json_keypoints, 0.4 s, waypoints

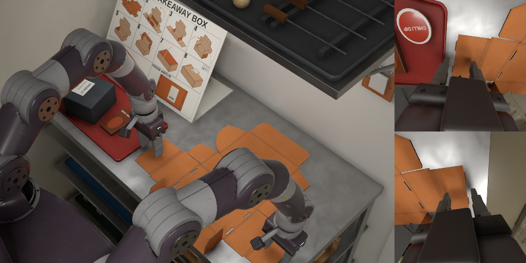R 494 -236 27, -1 9 -100, -1 -100 -9, 50. L 498 236 27, 1 -8 -100, -1 -100 8, 50. Base. Camera -163 -623 1311, 46 47 -75, 71 -70 0
{"right": {"points": [494.3, -247.4, 147.0, 493.8, -201.5, 30.7, 493.3, -271.2, 24.3]}, "left": {"points": [497.1, 245.8, 146.2, 497.5, 200.8, 29.6, 498.3, 270.5, 23.6]}, "base": [0.0, 0.0, 0.000]}

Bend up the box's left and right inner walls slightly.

{"right": {"points": [496.7, -245.7, 140.9, 496.9, -200.6, 24.4, 496.5, -270.3, 18.4]}, "left": {"points": [500.4, 243.8, 140.6, 501.0, 198.8, 24.0, 501.6, 268.5, 18.1]}, "base": [0.1, 0.0, 0.000]}
